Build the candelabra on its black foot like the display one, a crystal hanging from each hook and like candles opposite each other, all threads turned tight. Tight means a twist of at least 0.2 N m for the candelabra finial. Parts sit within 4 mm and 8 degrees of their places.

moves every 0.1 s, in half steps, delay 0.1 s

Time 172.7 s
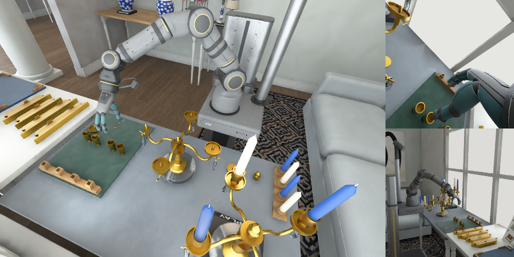C544 R430618375502600500462501408066t513500604i520578606m506579605e507543421

R394562592500538502500
R399568589500536502500
R401576587500536502500
R403582583502534502500
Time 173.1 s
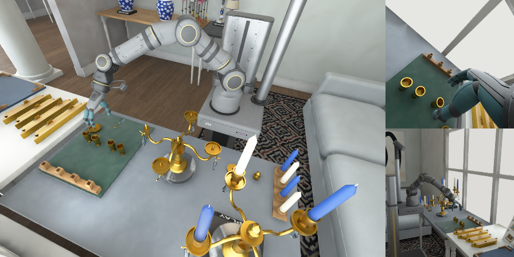C544 R413627389501600500444501417066t513500604i520578606m506579605e498552424

R406588582502534502500
R410594578502532502500
R417596573502530502500
R433594559502524502500
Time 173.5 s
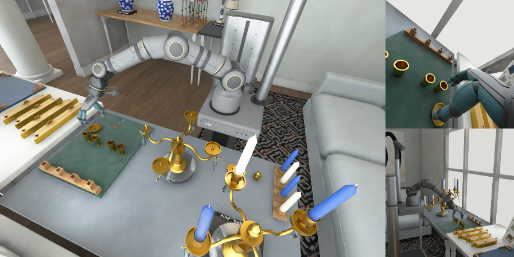C544 R399641402501600500430501429066t513500604i520578606m506579605e489565426

R450586541500518502500
R470560524
hold
R495514503
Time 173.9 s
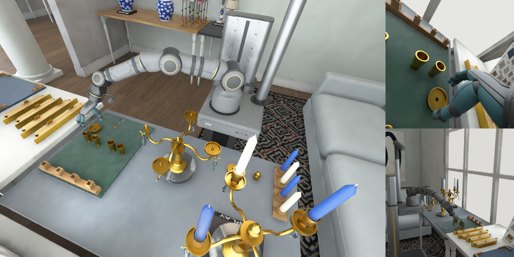C544 R391653409501600500423501436066t513500604i520578606m506579605e483582428

hold
hold
hold
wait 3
R500500498
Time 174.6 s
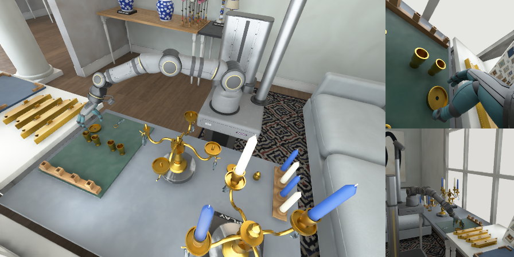C544 R390654409500600500423500436066t513500604i520578606m506579605e483583428

hold
hold
R500520498
R500538498
R500550498
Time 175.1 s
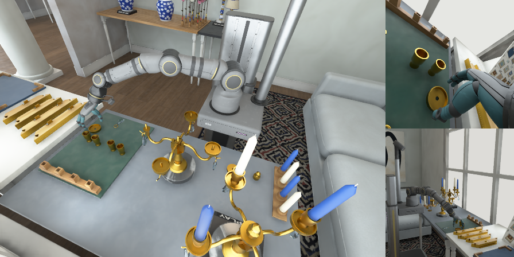C544 R390654409500600500423500436066t513500604i520578606m506579605e483584428

R500544498
R500532498
hold
hold
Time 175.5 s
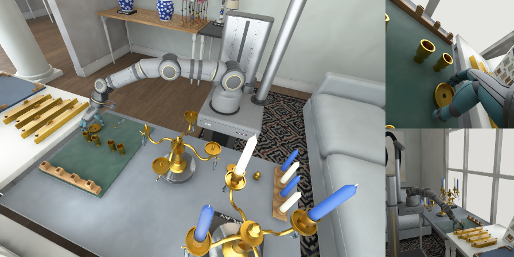C544 R391661409500600500423500436066t513500604i520578606m506579605e482588428

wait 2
Rt500506500i500497500m500495500
hold
Rt500506500i500497500m500495500
R500502500502500500500t500505500i500497500m500495500
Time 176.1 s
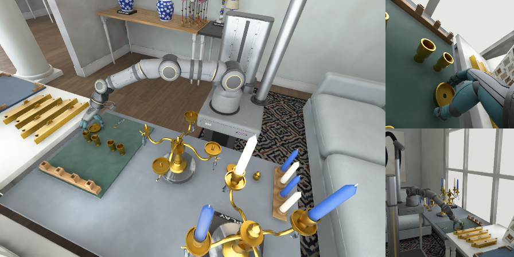C544 R390661409500600500423500436058t513505604i520576606m506575605e482589428

Rt500505500i500497500m500495500
Rt500505500i500497500m500495500
Rt500499500i500496500m499500500
Rt500499500
Ri501500500
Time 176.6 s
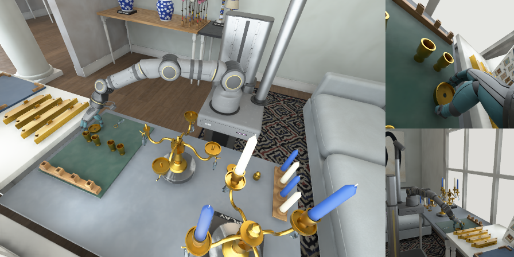C544 R391661409500600501423501436052t513507604i520571606m505572605e482589428

Rt500506500i500501500m500498500
Rt500510500i500498500m501496500
Rt501512499i499495500m500494499
hold
Ri500493500m500493499
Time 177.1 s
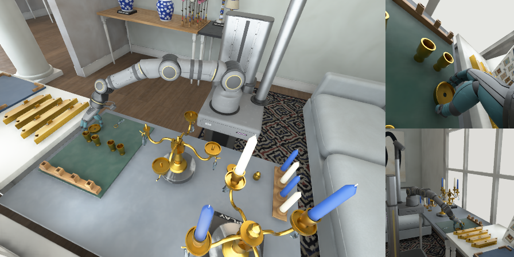C544 R390661409500600501423501436049t513510605i520572606m505572605e482589428

R500492498t500510499
R500472498
R509446493500496500500i499495499
R524422485500492500500
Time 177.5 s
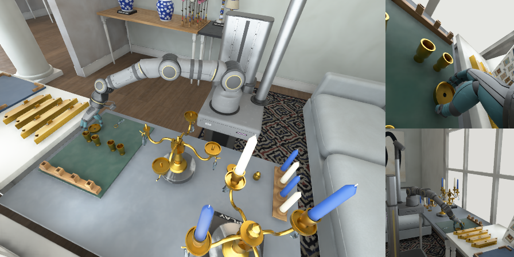C544 R391660409500600501423501436049t513510604i520571606m505571605e482588428

R544406476498488500500
R559394468498486500500
R570390461498482500500
R579390459500480498500
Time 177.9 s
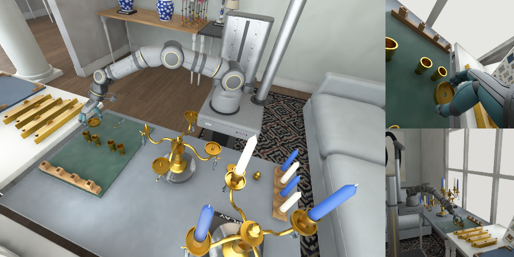C544 R395647406500600500426500432049t513510604i520571605m505571605e486573428

R585394456500478498500
R590400452500478498500
R594408449498478498500
R601416446498476498500
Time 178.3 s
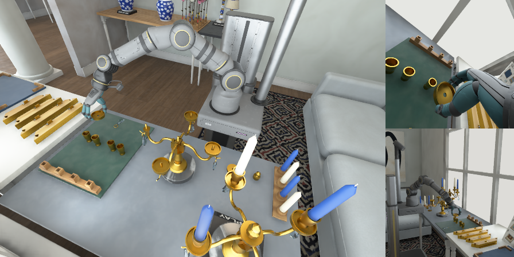C544 R408630400500600500434500425049t513510604i520571605m505571605e495555427

R607426443498476498500
R614436439500476498500
R616446438500476498500
R618454436500476498500
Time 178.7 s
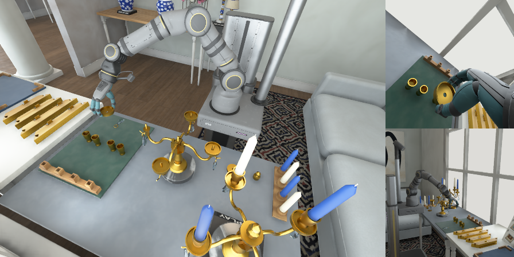C544 R424617391500600499444500417049t513510604i520571605m505571605e507542426

R620460434501478496500
R622464435501478496500
R622468435499480496500
R620472436498480498500
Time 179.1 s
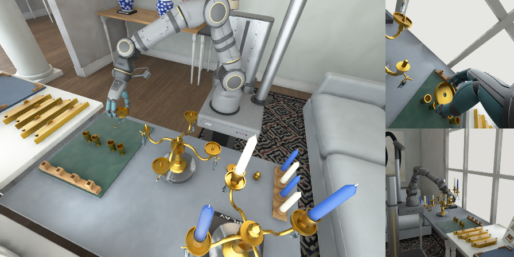C544 R443610381501600500454500411049t513510604i520571605m505571605e521534425

R609486443498484498500
R590506452500486498500
R561520466
R533520480
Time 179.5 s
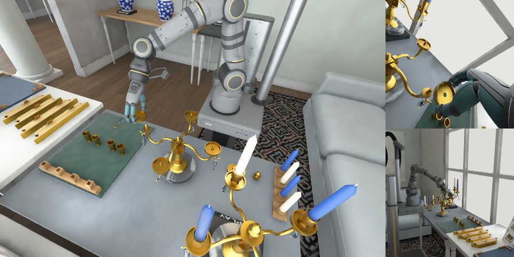C544 R460606372502600499463500407049t513510604i520571605m505571605e533530424

R513512492
hold
hold
hold
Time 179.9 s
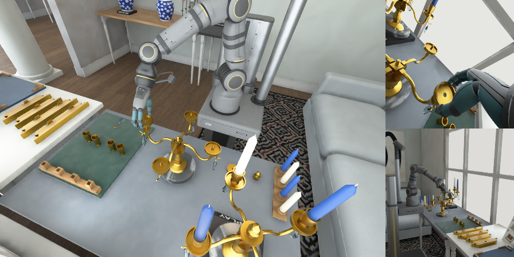C544 R465608370502600500465500406049t513510604i520571605m505571605e535530424

hold
hold
hold
R498504500
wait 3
R500506502501500504500
R501510504501500506500
R501516504
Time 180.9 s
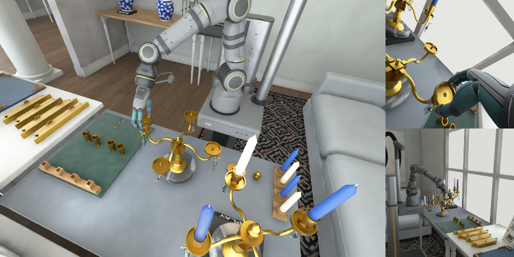C544 R464609370502600500465500406049t513510604i520571605m505571605e534530424

R502520502501500504500
R500526500
R500532498
R500536498
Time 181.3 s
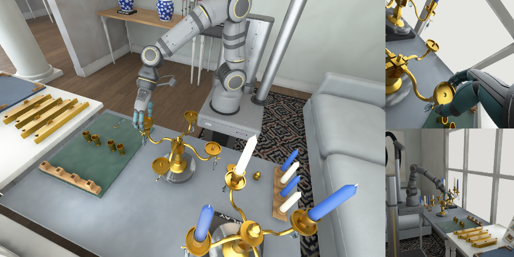C544 R465611371499600500465500406049t513510604i520571605m505571605e535530424

R500536498
R500526498
hold
R500508500
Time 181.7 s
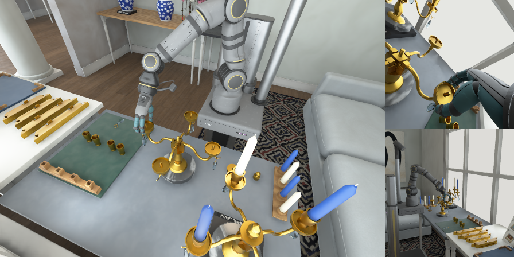C544 R465616370499600500465500406049t513510604i520571605m505571605e532530424

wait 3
Rt500505499i500497500m500497499
Rt501500500i500500501m500499500
Rt500499500i500501500m500501500
R500498498t500499500i500502500m500502500
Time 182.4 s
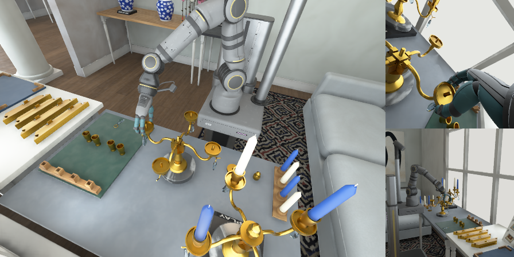C544 R465617370499600500465500406050t513508604i520571605m505571605e532531424

R500478498t500498500i500503499m500503500
R498458498t500498500i500503500m500503500
R498460500t500493500i500506500m500507500
Rm500505500
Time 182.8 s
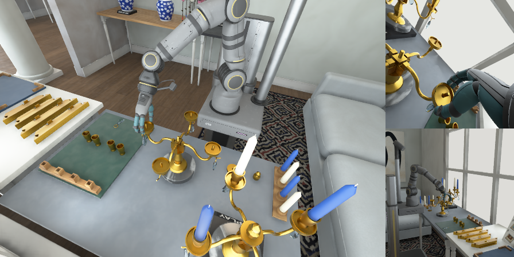C544 R465614370499600500465500406055t513506604i520574605m505574605e534530424

R500492500i500503500m500503500
hold
hold
hold
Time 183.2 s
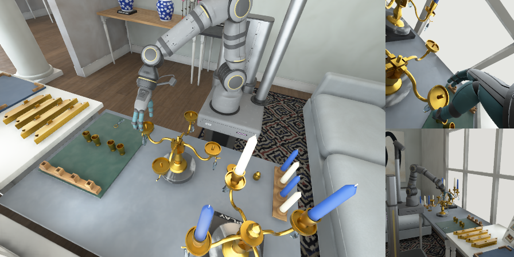C544 R465610370499600500465500406066t513500604i520579605m505578605e535530424

Rm500499500
Rt500497500i498503500m499488498
Rt500494500i496507500m499472487
Rt500491499i494509499m500463468
Rt500492499i495506499m501473464
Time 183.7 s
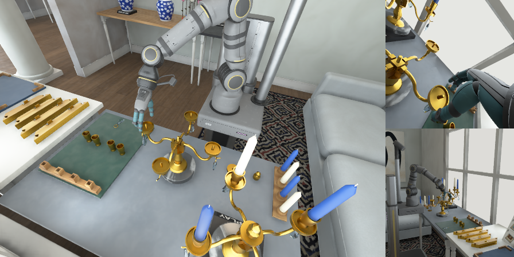C544 R465610370499600500465500406062t513496604i517585605m504557597e535530424

Rm501487475
hold
Rm500498494
hold
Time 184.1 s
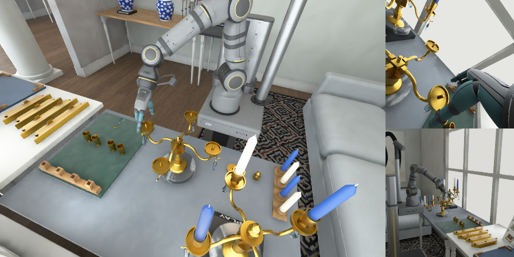C544 R465610370499600500465500406061t513489603i513589604m505537566e535530424

R484496498t500505501i499495501m500500497
R458486496t500511501i499489501
R424480493500504500500t500513501i500489501
R392484493500508500500t500513500i500488500
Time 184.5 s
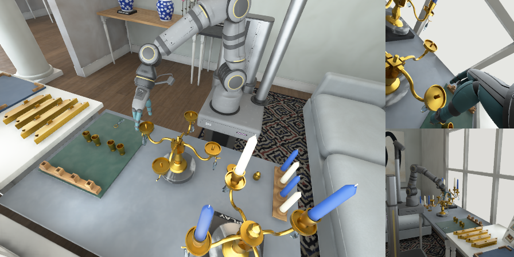C544 R462609370499600500465500406049t513497604i513580605m505537563e534530424

R369494496500514500500t500512500i500488500
R358502502500518500500t500502500i500499500
R356510516500526500500t500508500i500494500m500500499
R360516531500532502500t500502500i500498500m501500500
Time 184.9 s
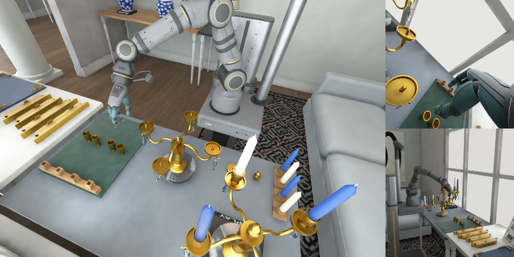C544 R442607370500600501458501409034t513507605i513571606m505537562e521535422

R372526548500538502500t500503500i500496500m501500500
R385534567500544502500m500500501
R406540580500546502500t500508499i500491499m499500499
R429546587500548502500t500501500i500498500m499500500
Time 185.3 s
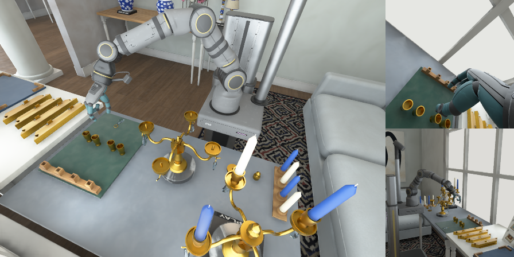C544 R422611377500600501441501419028t513511605i513567606m506537563e508542420

R451552588500548502500t500504500i500495500
R468554584500550502500t500499500i500503500
R481558580500550500500i500502500
R489558577500550500500
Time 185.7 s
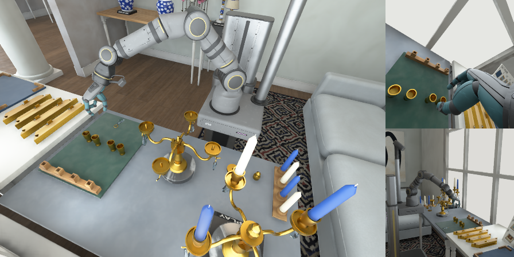C544 R414618391500600500422500438023t513515604i513563605m505537562e505545421

R496558572500548500500
R500556571502548500500
R503556567502548500500
R505558565502548500500
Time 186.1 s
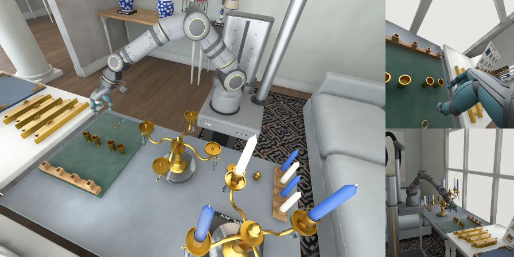C544 R413627402500600500408500460024t513514604i513565605m505537562e505545422

R507558562500548500500
R510558560500548500500
R510560558500548500500
R510562556500548500500
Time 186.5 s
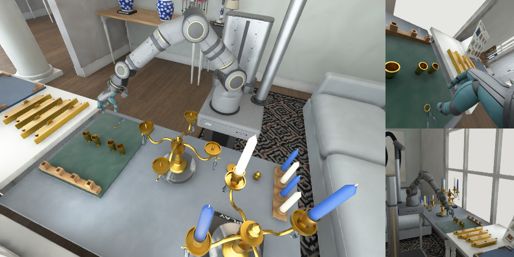C544 R414636412500600500401500485024t513514604i513565605m505537562e504546420

R511564554502548500500
R511566552502550500500
R510570546502548500500
R510574540500544500500
